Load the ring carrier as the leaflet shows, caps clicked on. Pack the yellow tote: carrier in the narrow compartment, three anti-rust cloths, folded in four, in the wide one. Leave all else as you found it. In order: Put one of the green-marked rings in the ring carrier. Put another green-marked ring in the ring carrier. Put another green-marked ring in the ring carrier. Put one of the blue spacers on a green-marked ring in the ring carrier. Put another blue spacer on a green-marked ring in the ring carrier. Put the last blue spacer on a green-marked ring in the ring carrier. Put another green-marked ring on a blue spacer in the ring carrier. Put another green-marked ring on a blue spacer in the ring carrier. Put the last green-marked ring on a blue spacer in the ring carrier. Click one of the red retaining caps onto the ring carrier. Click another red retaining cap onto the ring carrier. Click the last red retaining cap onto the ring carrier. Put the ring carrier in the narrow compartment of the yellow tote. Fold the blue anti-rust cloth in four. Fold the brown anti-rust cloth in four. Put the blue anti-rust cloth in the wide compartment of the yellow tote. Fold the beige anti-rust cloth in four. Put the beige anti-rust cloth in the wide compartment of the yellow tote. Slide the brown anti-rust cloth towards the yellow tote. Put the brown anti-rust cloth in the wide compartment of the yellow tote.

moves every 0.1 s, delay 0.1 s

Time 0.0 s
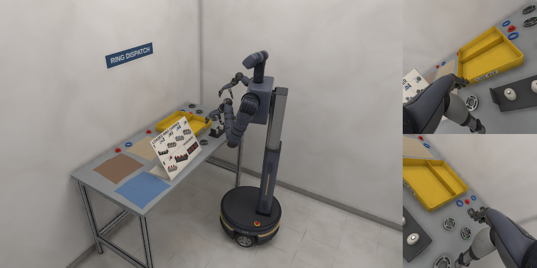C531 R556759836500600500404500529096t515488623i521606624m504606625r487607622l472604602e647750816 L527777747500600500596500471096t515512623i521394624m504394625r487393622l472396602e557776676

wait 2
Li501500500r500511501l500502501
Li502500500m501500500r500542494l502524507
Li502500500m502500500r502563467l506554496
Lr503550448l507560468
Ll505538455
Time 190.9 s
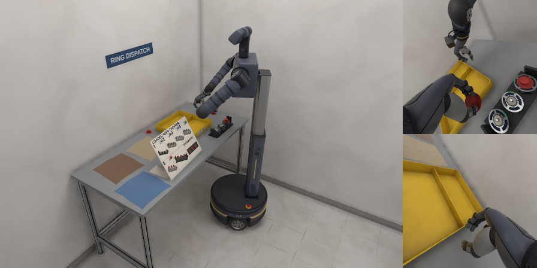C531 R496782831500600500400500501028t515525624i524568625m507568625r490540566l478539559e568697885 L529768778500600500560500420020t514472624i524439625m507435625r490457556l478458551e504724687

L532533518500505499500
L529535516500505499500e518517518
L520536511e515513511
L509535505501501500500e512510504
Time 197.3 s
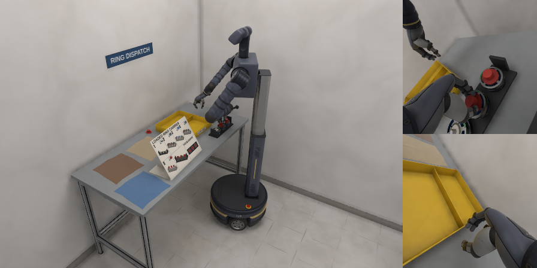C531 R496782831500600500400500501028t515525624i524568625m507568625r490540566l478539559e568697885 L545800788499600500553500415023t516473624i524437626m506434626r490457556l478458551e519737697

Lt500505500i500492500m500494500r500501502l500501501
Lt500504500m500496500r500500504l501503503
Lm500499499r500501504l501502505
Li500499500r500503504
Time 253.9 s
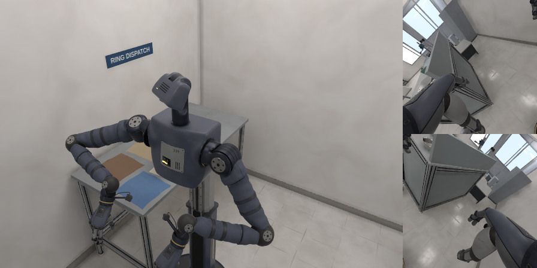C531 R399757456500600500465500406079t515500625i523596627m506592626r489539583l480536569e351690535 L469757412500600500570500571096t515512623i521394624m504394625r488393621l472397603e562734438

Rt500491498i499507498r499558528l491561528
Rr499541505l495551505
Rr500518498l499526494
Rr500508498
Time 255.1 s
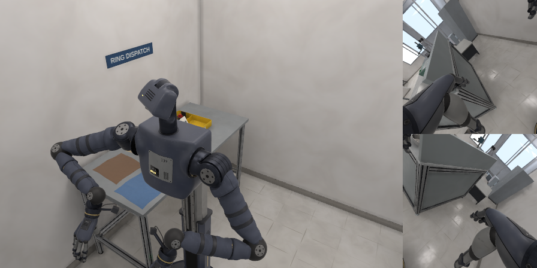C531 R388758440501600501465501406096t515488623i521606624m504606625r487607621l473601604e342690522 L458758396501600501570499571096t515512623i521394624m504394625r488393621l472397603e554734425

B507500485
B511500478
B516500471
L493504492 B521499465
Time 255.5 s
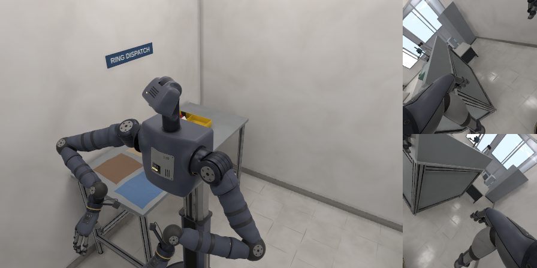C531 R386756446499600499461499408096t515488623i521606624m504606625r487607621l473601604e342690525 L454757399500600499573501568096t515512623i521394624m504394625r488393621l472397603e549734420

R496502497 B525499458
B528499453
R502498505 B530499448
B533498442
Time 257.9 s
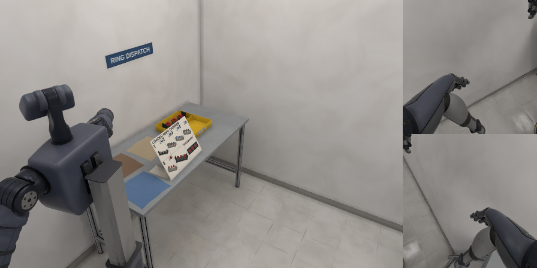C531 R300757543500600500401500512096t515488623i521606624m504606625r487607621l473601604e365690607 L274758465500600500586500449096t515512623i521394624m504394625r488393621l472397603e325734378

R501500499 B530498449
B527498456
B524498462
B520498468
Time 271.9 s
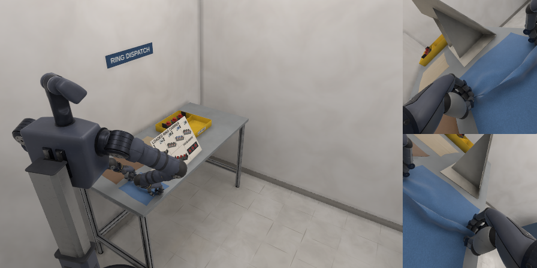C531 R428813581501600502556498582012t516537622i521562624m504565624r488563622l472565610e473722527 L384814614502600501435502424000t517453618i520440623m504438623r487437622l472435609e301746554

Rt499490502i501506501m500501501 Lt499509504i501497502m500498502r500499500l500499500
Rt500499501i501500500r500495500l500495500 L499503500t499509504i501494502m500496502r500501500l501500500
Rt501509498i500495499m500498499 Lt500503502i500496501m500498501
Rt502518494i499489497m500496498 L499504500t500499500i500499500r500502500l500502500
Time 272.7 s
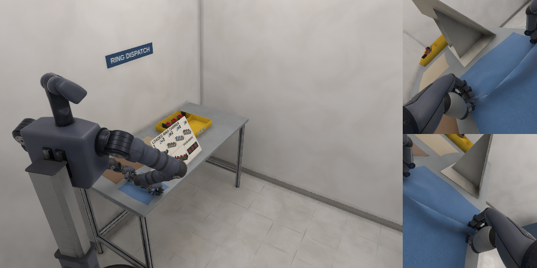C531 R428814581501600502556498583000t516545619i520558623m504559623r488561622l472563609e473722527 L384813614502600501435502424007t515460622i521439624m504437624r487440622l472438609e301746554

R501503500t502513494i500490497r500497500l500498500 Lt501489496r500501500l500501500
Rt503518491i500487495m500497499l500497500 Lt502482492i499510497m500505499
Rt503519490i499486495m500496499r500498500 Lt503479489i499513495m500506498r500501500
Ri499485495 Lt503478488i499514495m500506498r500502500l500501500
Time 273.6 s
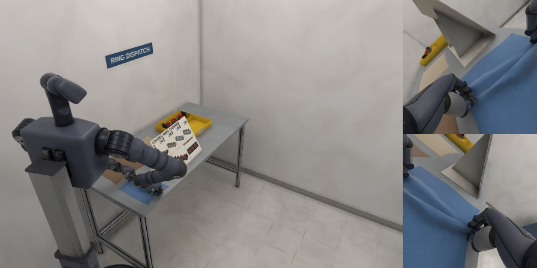C531 R428813581501600502556498583000t515547620i520558624m504556623r488556622l473558609e473722527 L384813614502600501435502424000t515454621i520441624m504442623r487443622l472441609e301746554

Ri499484494r500499500 Ll500501500
Rt504521489m500494498
R500503500l500499500 L500503500t503476487i498517493m500507497l501501500
R500501500t504522488i498483493r500499500 L500501500
R500499500 L500499500
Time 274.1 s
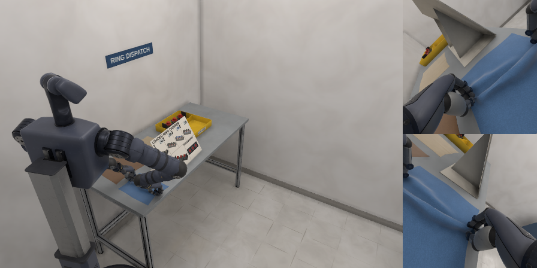C531 R428813581501600502557498582000t515547620i522557625m504556624r488554622l472556609e473722527 L384813614502600501435502424000t516453621i521441625m504443624r488445622l472443609e301746554

R501496500m500494497 L500496501r500501500l500501500
R500493501 L500493501i499518493
R500491500 L500491500
R500490500 L500490500
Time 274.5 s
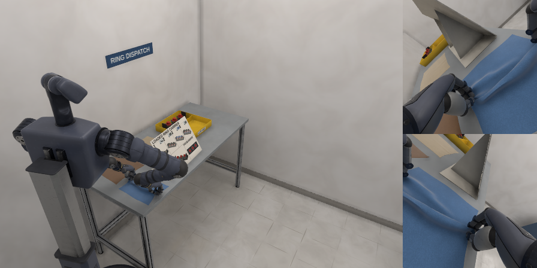C531 R428811581501600501556498583000t514548620i520558625m504556624r488554622l472556609e474722527 L384811614501600501435502424000t516452621i521440625m504444623r488445622l473444609e300746554

R500489500 L500489500
R500488501 L500488500
R500488501 L500488500
R500490500 L499490500t504477487
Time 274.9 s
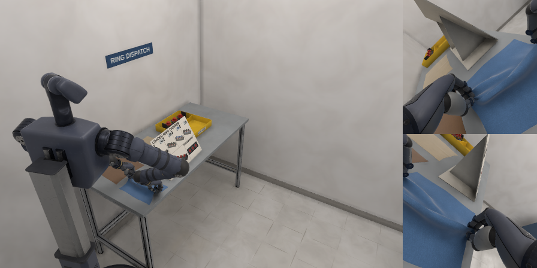C531 R428806581501600501556498583000t514548620i520558625m504556624r488554622l472556609e476720526 L384806614501600501435502424000t516452621i521440625m504444623r488446622l473444609e299746554

R500492500 L500492500
R500494500 L500494500
hold
hold
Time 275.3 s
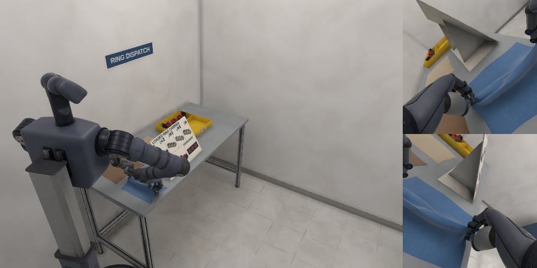C531 R428803581501600501556498583000t514548620i520558625m504556624r488554622l472556609e477718526 L384803614501600501435502424000t516452621i521440625m504444623r488446622l473444609e298745555

hold
hold
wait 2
Lt503482490i499515494m500503498r500497500l499498501
Lt501503500i500499500m500490502r499486502l498487502
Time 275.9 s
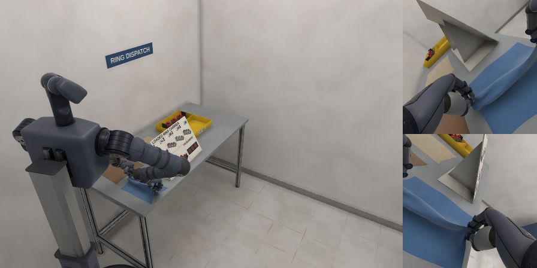C531 R428803581501600501556498583000t514548620i520558625m504556624r488554622l472556609e477718526 L384803614501600501435502424000t516452621i521440625m504444623r488446622l472444609e298745555

Lt500530504i500481501m500476502r500474501l499478501
Lt500539504i501475501m500473502r501479500l500478500
Lt499534502i500478500r501483498l500484499
Li500490499l502489498
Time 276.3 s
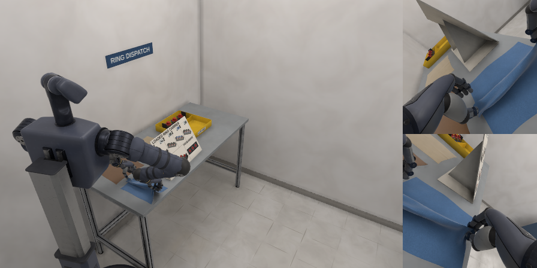C531 R428803581501600501556498583000t514548620i520558625m504556624r488554622l472556609e477718526 L384803614501600501435502424048t515482625i521420626m504419626r488421623l471420611e298745555

Lt500505500
Lt500501500
hold
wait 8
L499501496t500495500i500506500m500505500r500505500l500505500
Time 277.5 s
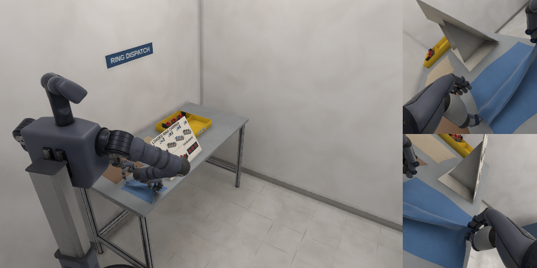C531 R428803581501600501556498583000t514548620i520558625m504556624r488554622l472556609e477718526 L384803614501600501435502424062t515491624i521415625m504415626r488415621l473412609e298745555

L498503491
L497505488500499500500t500495500i500505500m500505500r500505500l500504500
L497505487500498500500t500496500m500501500l500503500
L497505487t501486498i500507499m500504499
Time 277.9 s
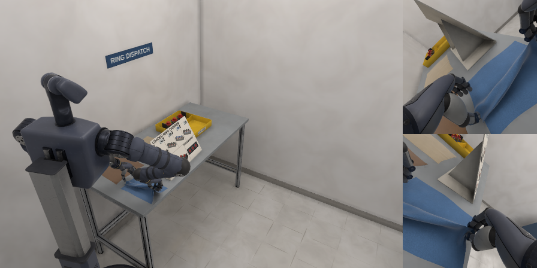C531 R428803581501600501556498583000t514548620i520558625m504556624r488554622l472556609e477718526 L383805610501600501436502423051t515486624i521420625m504420626r488420621l473417609e297746552

L498505487500499500500t500497500i500502500m500502500
L497506487500499500500t500502500i500499500m500501500
L497507488500498500500
L497508491
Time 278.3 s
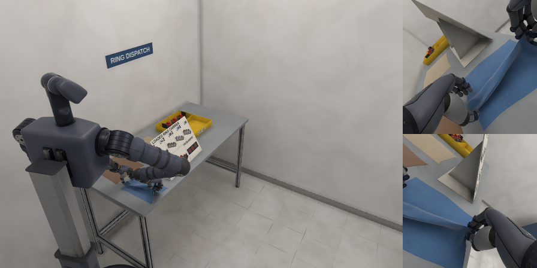C531 R428803581501600501556498583000t514548620i520558625m504556624r488554622l472556609e477718526 L382807605501600501438502422045t515482624i521422625m504422625r488420621l473419609e296748547

L499509495
L500510498
L500509499
L500505500
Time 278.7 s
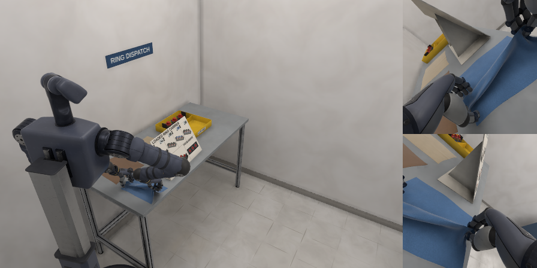C531 R428803581501600501556498583000t514548620i520558625m504556624r488554622l472556609e477718526 L381811603501600501438502421047t515484624i521421625m504422625r488420621l473419609e296748544

hold
hold
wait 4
L500501500
L500502500
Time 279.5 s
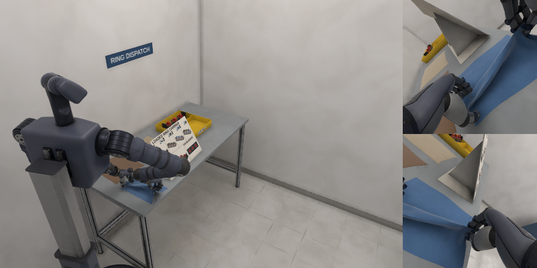C531 R428803581501600501556498583000t514548620i520558625m504556624r488554622l472556609e477718526 L381812603501600501438502421047t515484624i521421625m504422625r488420621l473419609e296748544

hold
L500501500
hold
L500501500
L500502500
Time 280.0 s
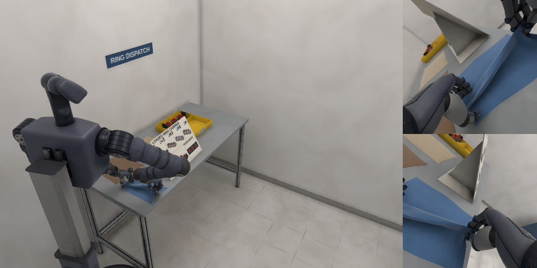C531 R428803581501600501556498583000t514548620i520558625m504556624r488554622l472556609e477718526 L381813603501600501438502421047t515484624i521421625m504422625r488420621l473419609e297748544

Lt500503500i500498500m500497500r500498500l500497500
hold
L499502500t500504500l500498500
hold
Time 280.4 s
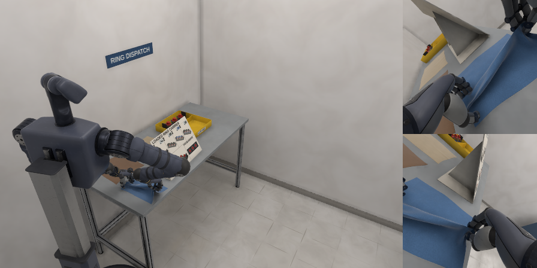C531 R428803581501600501556498583000t514548620i520558625m504556624r488554622l472556609e477718526 L381813603501600501438502421051t515486624i521420625m504420625r488419621l473417609e297748544

L499502499t500506501i500497501m500497500r500497500l500498500
L499503499m500496500
Lt500505500i500498500
Lt500505500m500499500
L499503499t500507500i500497500m500498500r500498500l500498500
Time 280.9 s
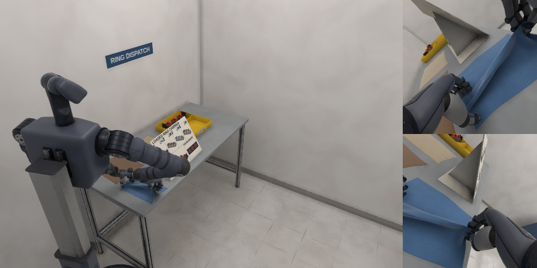C531 R428803581501600501556498583000t514548620i520558625m504556624r488554622l472556609e477718526 L381813603501600501438501421058t515490624i521417626m504416625r488416621l473414609e297748544

Lt501507500
Li500498500r500498500l500498500
hold
Lt501505500i500498500m500497500r500497500
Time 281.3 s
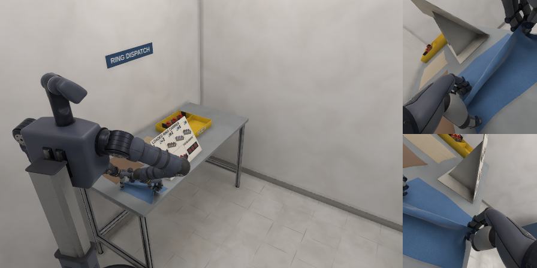C531 R428803581501600501556498583000t514548620i520558625m504556624r488554622l472556609e477718526 L381813603501600501438501421066t515496624i521414626m504415625r488414621l472412609e297748544

Lt501504500m500496500l500499500
Lt501506500i500495500m500493500r500495500l500496499
Ll500496499
Lt501506500i500495500m501492500r500495500l500495498
Lr500497500
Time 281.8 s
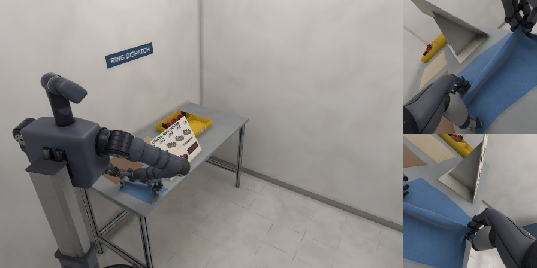C531 R428803581501600501556498583000t514548620i520558625m504556624r488554622l472556609e477718526 L381813603501600501438501421077t515501624i521410626m504408625r488409621l472408608e297748544

L499503500t500505499i500496500m501493500r500496500l500495498
Lt500503499m500495500
Lt500504499i500496500m500494500r500495500l500495498
hold
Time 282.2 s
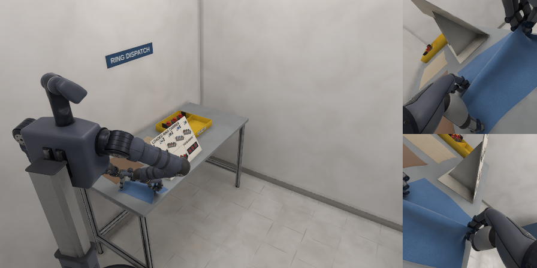C531 R428803581501600501556498583000t514548620i520558625m504556624r488554622l472556609e477718526 L381813603501600501438502421088t516506624i521405626m505401625r488405622l472404607e297748544

Lt499505500i500495500m499494500r500495500l500497498
L499503499m499496500r500497500
Lt499502500m499498500
Lt500499501m500501500
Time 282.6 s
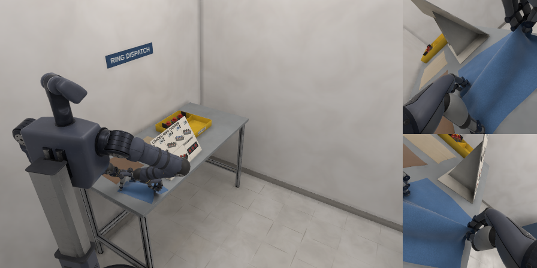C531 R428803581501600501556498583000t514548620i520558625m504556624r488554622l472556609e477718526 L381814603501600501438502421096t515511623i521399626m504394625r488399622l473402606e297748544

Lt500500499i500498499m500499500r500497500l499495497
hold
Lt501502499i500495498m500497500r500496500l499494497
Li500497499l499494497
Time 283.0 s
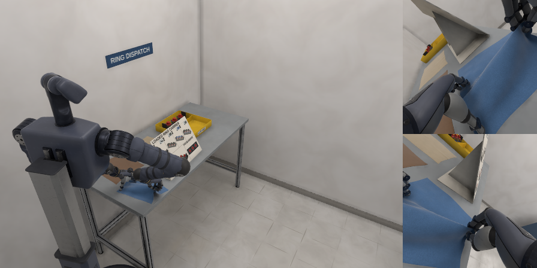C531 R428803581501600501556498583000t514548620i520558625m504556624r488554622l472556609e477718526 L381814603501600501438502421096t515512622i521398625m504394625r487396622l473402605e297749544

L499503500
Lm500500501
Lt500499501m500501501
Lm500502501
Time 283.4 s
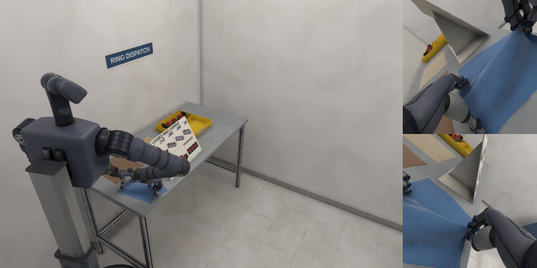C531 R428803581501600501556498583000t514548620i520558625m504556624r488554622l472556609e477718526 L381814603501600502438502421096t515514622i521394624m504391625r487394622l472396602e297749544

Lt500498501
Lt500497501m500503501
Lr500499500
Lt500497501
Lt500497501m500504501
Lt500496501
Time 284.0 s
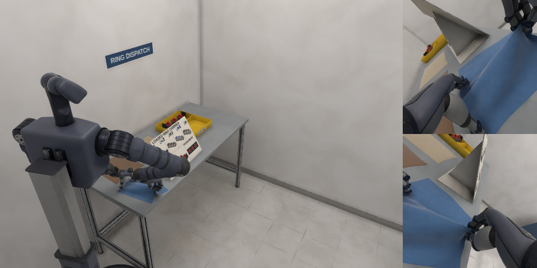C531 R428803581501600501556498583000t514548620i520558625m504556624r488554622l472556609e477718526 L381814603501600502438502421096t515514622i521395624m504392625r487393622l472396602e297749544

hold
L498503499m500504500
Lt499497501
L499503499m500504501
hold
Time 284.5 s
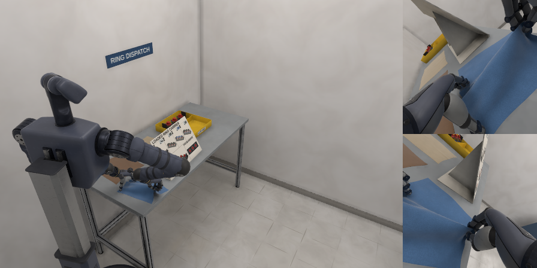C531 R428803581501600501556498583000t514548620i520558625m504556624r488554622l472556609e477718526 L381814603501600502438502421096t515512623i521395624m504394625r487393622l472396602e297749544

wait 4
Lm500502500
hold
Lm500501500
hold
hold
Lt500499500
hold
hold
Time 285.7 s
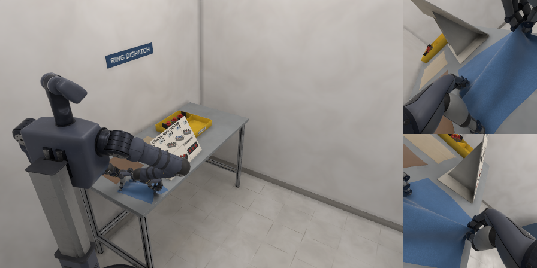C531 R428803581501600501556498583000t514548620i520558625m504556624r488554622l472556609e477718526 L381813603501600501438502421096t515512623i521395624m504394625r487393622l472396602e297749544

Lm500501501
Lt500498500
Lm501500501
Lt500497500
hold
L499503500499500501500t501497501
hold
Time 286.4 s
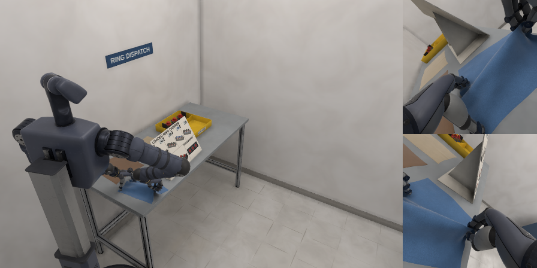C531 R428803581501600501556498583000t514548620i520558625m504556624r488554622l472556609e477718526 L381813603502600502438502421096t515510623i521395624m504394626r487393622l472396602e297749544

Lm500501500
hold
hold
Lt500499500m499500500
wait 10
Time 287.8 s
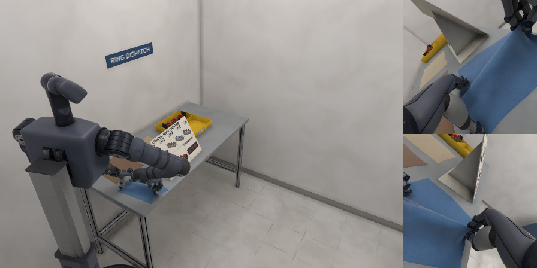C531 R428803581501600501556498583000t514548620i520558625m504556624r488554622l472556609e477718526 L381813603501600502438502421096t515509623i521395624m504394626r487393622l472396602e297749544

hold
hold
Lm499501501
hold
hold
hold
Lm500501500
hold
hold
hold
hold
Lt501499500
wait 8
Lm500501501
Lt500499501
hold
Lt500499500
